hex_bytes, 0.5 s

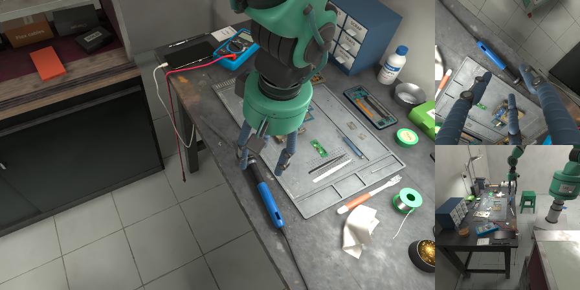R 90 521 343, -1 100 1, -95 -1 -31, 66. Camera 1395, 0 81 58, 100 0 0

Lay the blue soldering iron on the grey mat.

8B87938F68018097F37C6
